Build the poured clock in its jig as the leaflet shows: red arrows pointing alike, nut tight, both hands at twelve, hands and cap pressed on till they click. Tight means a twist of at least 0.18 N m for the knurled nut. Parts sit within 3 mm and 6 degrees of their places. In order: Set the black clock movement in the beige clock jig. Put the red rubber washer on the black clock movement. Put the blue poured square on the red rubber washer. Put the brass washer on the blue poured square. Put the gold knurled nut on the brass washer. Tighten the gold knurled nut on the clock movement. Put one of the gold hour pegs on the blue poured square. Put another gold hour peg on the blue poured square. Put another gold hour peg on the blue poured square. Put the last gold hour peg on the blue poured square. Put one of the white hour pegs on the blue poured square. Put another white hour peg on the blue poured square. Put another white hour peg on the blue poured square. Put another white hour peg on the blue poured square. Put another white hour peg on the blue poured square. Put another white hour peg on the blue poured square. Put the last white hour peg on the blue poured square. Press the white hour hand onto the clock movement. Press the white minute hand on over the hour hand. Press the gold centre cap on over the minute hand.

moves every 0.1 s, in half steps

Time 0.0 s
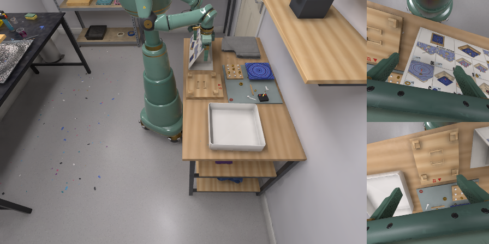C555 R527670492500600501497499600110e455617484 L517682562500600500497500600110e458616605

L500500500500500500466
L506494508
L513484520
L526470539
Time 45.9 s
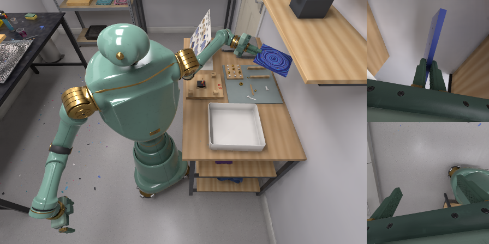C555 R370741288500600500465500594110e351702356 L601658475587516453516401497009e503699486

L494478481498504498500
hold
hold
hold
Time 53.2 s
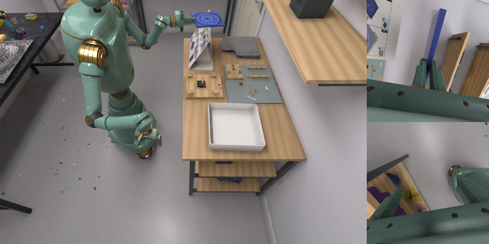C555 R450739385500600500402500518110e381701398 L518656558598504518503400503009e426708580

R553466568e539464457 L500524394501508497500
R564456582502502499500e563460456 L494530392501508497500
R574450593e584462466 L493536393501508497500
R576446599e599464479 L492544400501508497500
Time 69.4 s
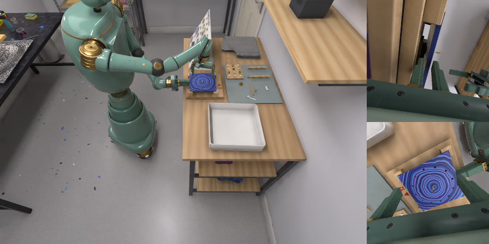C555 R526707487500600500403500523110e463661452 L507735502600499504499400501016e412714556

L450496498498502501500
L452494497495512504500
L456490497491524509500
L462488496489536514500
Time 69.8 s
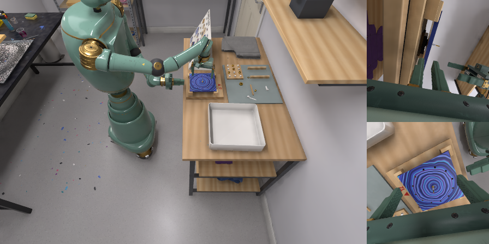C555 R526707487500600500403500523110e463661452 L497733501600504492505400505016e405717564

L466488494488548521500
L472488493490552525500e523482611
L474490492491554527500e542470606
L479494493494548525500e554462594
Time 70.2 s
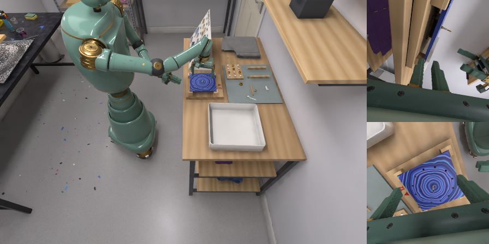C555 R526707487500600500403500523110e463661452 L491732500588520456525403507016e408714586

L481496493499544525500e563454581
L482498495503542525500
L485498496506540526500
L487500500510538526500
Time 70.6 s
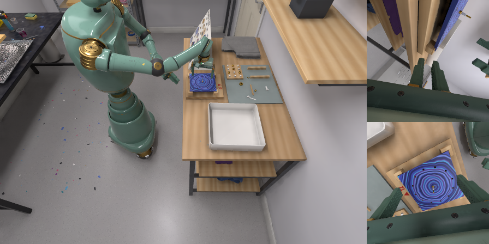C555 R526707487500600500403500523110e463661452 L487731499567535434542410494016e422703601

L487502502512536525500
L490500507516532523500
L494500510520526524500
L499498516527518523500
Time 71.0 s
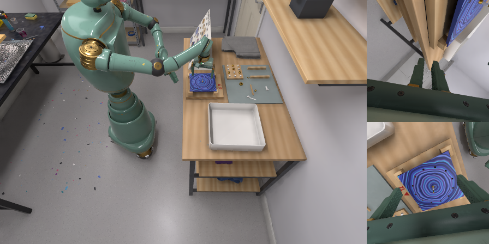C555 R526707487500600500403500523110e463661452 L485731500545553428554420474016e439685607

L503494525531510523500
L508490540535496526500e565396491
L511484555537484526500
L514478566538472528500
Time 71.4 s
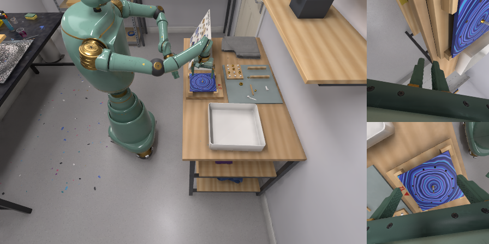C555 R526707487500600500403500523110e463661452 L487729510537575446569439461016e452665607

L513474574534462530500
L512472576530456530500
L510468582527452529500
L507464583524452531500
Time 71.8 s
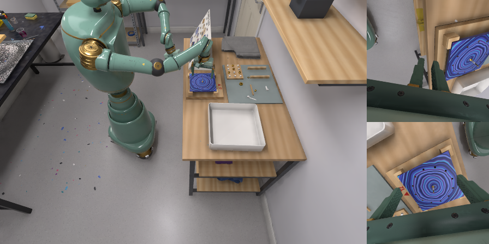C555 R526707487500600500403500523110e463661452 L488723526531591473590462477016e455652607

L506462586520452532500
L503458589518450533500
L500454591517450534500
L500452587515456531500
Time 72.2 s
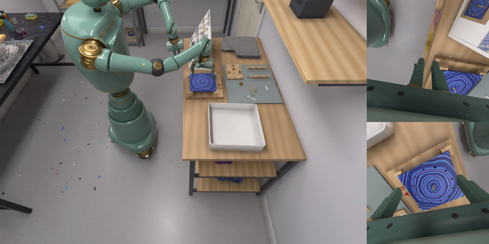C555 R526707487500600500403500523110e463661452 L488714544514599491599486507016e453640612

L498454579512460530500
L496460566509468524500
L497470550509476518500
L500482529507486510500
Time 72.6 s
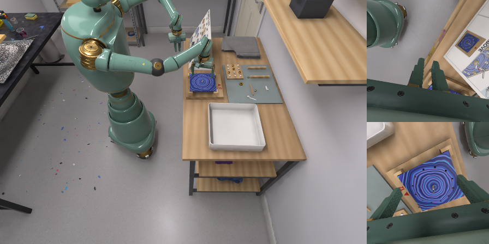C555 R526707487500600500403500523110e463661452 L487708556501600498597500526016e450633616

hold
hold
L500498500
L498500501500498500512
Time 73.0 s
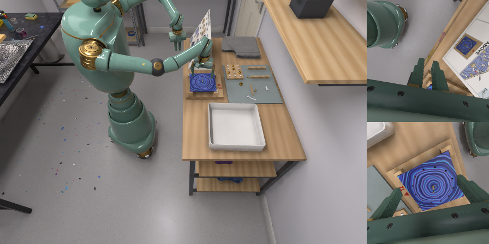C555 R526707487500600500403500523110e463661452 L487707557499600499596501529016e450632616

L498512501500482500500e504496494
L500526500502466499500
L499534498502452499500
L497538499500444500500
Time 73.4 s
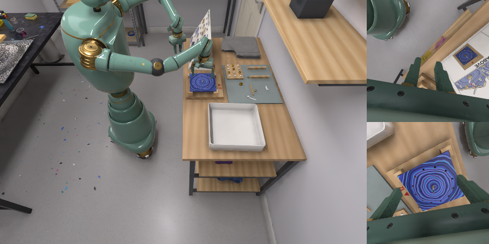C555 R526707487500600500403500523110e463661452 L487713557499600500585501553028e451633615

L498534501500448500500
L498530501500458500500
L497518499502478499500
L499506498
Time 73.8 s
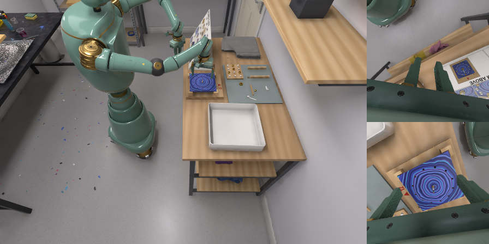C555 R526707487500600500403500523110e463661452 L487718557499600500569501573028e452635614

hold
hold
L498496501
R498486501e498492505 L500486500e495502507
R497468499e493476512 L500470500499500498500e488498508
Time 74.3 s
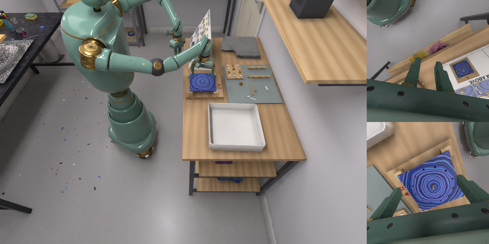C555 R526706487500600500403500523110e463660452 L487717557499600500569501572028e452635614

R498454501e489460519 L498458501e486490507
R497456499e488458521 L498456501e487488504
R497468499e487462524 L498466501e490494503
R500486500e490480520 L500484500e492506502
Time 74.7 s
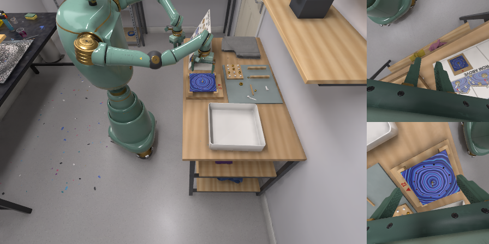C555 R526697487500600500403500523110e460652456 L487709557500600499569501572028e449633615

Re495496513 Le496512502
hold
R502498499 L502498499500500500500
L499498498
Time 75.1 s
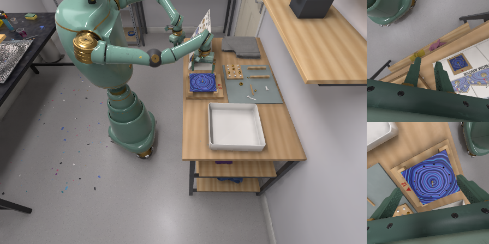C555 R526698487500600500403500523110e460651458 L487709557499600499569501573028e448634616

hold
B500502497
B502505490
B503510481
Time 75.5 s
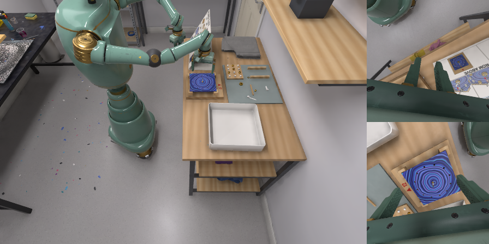C555 R526697486500600500403500524110e460651458 L488708557499600500570501572028e450634615

B505515472
B506519463
B508523456
B509527448
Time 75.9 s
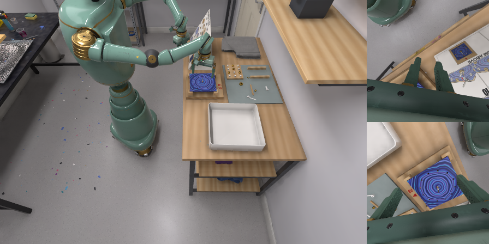C555 R526697478500600500406500534110e457651457 L495708552499600500577501564028e464634615

B510530441
B512533435
B513536430
B514538425
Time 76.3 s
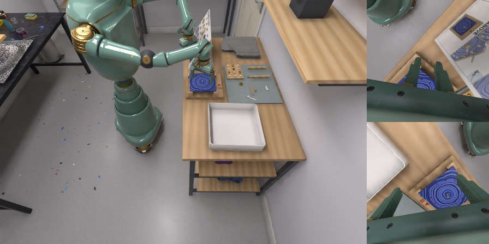C555 R523697463500600500414500551110e451651456 L507708542499600500587501549028e487634609

B515541421
B515541420
B516542417
B516543416
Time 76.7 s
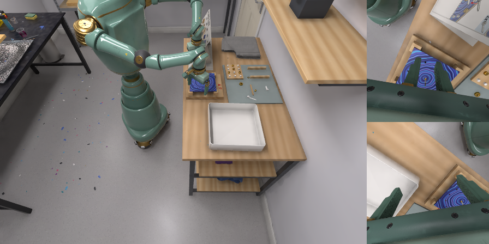C555 R516697446500600500429500570110e444651456 L519708527499600500596501527028e516634597

B516544415
B516543417
B516541420
B515539422
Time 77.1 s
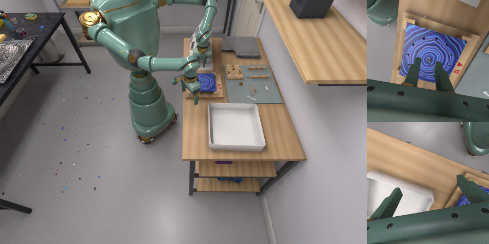C555 R504697431500600500448500585110e437651458 L527708508499600500600501502028e541634577

B514538426
B513536430
B511532438
B510530443
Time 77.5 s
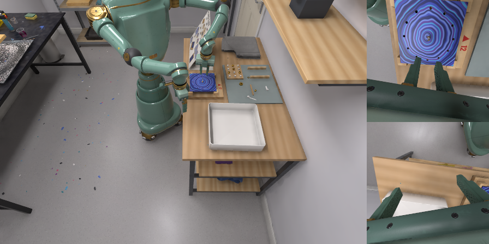C555 R492697421500600500467500594110e432651461 L530708491499600500598501481028e558634556

B509526451
B508522458
B506517466
B504513474
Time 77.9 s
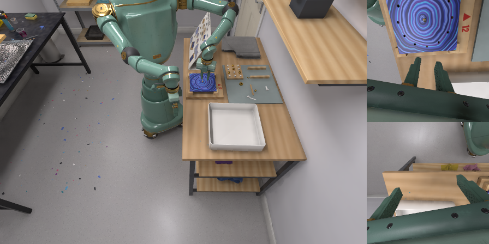C555 R484698415500600500479500598110e429651463 L531709481499600500595501469028e566634541

B502509483
B501504492
hold
hold
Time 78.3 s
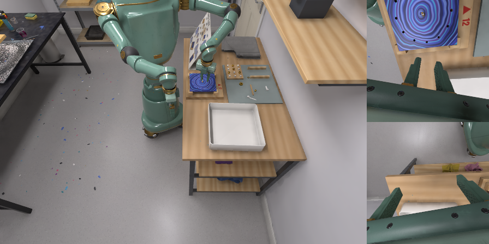C555 R481697414500600500482500598110e428651464 L530708478499600500594501466028e568634537

hold
hold
L516504511500494500500
L535508523500488500500
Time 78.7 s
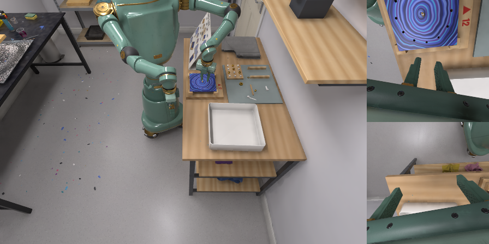C555 R481697414500600500482500598110e428651464 L531709479499600500595501467028e568634538

L557514536500480500500
L576520545500470500500
L596526555500458500500
L610528560500450498500
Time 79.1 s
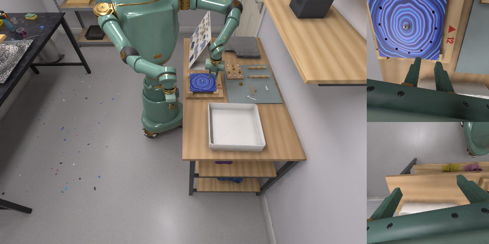C555 R481697414500600500482500598110e428651464 L547713488499600500599501489028e574636552

L614530560500444498500
L614530560502440498500
L616530560502438498500
L618530560500436498500
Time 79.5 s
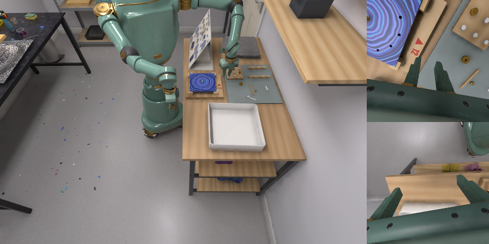C555 R481697414500600500482500598110e428651464 L572720500499600501595501532028e577637567

L616530560500438498500
L612532560500440498500
L606532558500446498500e501502518
L600530554500452498500
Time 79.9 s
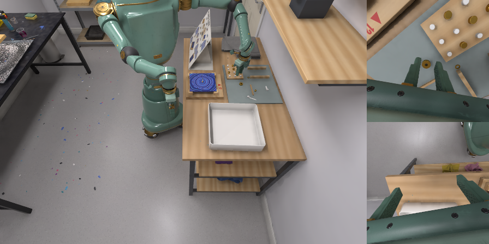C555 R481697414500600500482500598110e428651464 L593726512499600500575500566028e577639575

L586526547500460498500
L574526541500468498500
L559526536500476498500
L545526528500484498500
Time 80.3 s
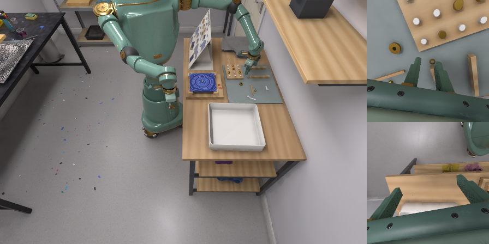C555 R481697414500600500482500598110e428651464 L613733523500600500552500585028e577641574

L529526517500490498500
L514522509500494498500
L504512504
L500504502500498500500
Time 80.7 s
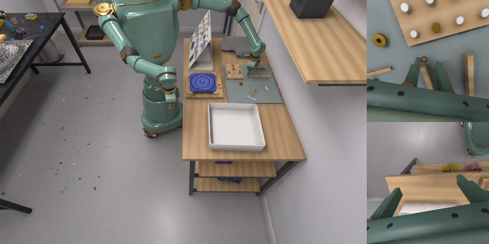C555 R481697414500600500482500598110e428651464 L617737525500600500548500588028e576644572

hold
hold
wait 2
L500498498
hold
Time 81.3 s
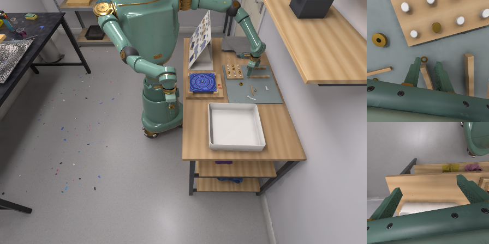C555 R481697414500600500482500598110e428651464 L617737525500600500547500588028e576645572

hold
hold
L502512494
L504526488
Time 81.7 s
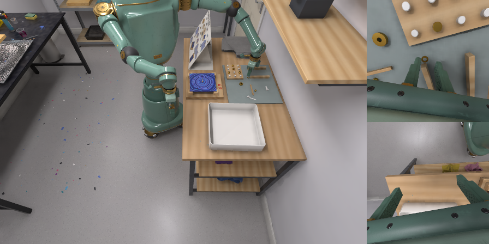C555 R481697415500600500482500598110e428651464 L617738524500600500547500588028e576645571

L504534488
L504532494
L502524498
L500516500
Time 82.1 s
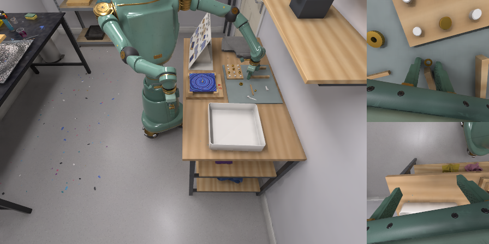C555 R481697414500600500482500598110e428651464 L618744522500600500547500588028e574650565

L500514500
hold
hold
hold
L500508502
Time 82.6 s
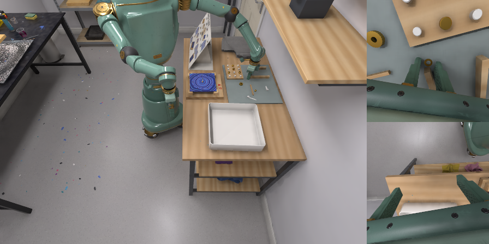C555 R481697415500600500482500598110e428651464 L618744522500600499547501588028e574651565

L500502500
L498500500
hold
hold
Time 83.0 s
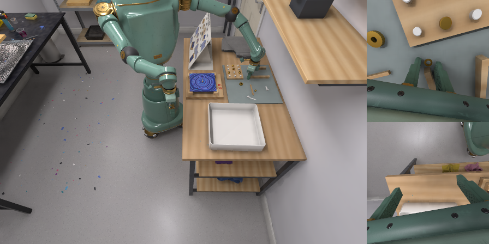C555 R481697414500600500482500598110e428651464 L618744522500600500547500588028e574650566

L498498502
L496498502
L496498504
L494498504
